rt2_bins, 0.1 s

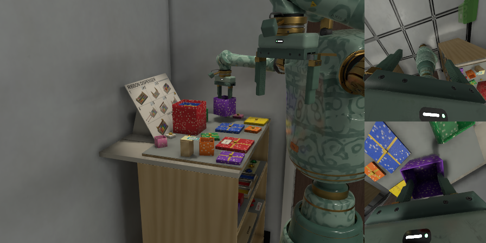R 245 -632 139, 0 0 -100, 54 -84 0, 61. L 378 379 368, 1 0 -100, 50 -86 0, 110. Base. Camera 664 1003 502, -11 -95 -28, -99 12 -3

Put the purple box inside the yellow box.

0 135 132 143 128 128 132 104 128 128 128 128 128 128 0 128 128 128
